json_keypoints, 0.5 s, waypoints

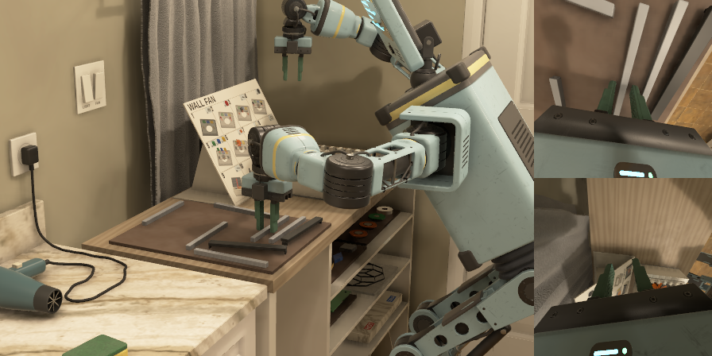R 611 -265 266, 1 0 -100, -96 -30 -1, 32. L 412 400 27, 0 0 -100, -100 9 0, 26. Base. Camera -333 2147 706, 38 -88 -28, -92 -39 0
{"right": {"points": [609.6, -265.0, 385.8, 636.2, -257.3, 266.1, 586.1, -272.8, 265.5]}, "left": {"points": [412.4, 400.0, 147.0, 389.3, 402.0, 27.1, 435.1, 397.6, 27.0]}, "base": [0.0, 0.0, 0.000]}

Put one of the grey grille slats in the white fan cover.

{"right": {"points": [609.7, -265.1, 385.8, 636.3, -257.4, 266.1, 586.1, -272.9, 265.5]}, "left": {"points": [412.3, 400.2, 145.0, 402.1, 400.9, 25.1, 422.0, 399.0, 25.0]}, "base": [0.0, -0.3, 0.000]}
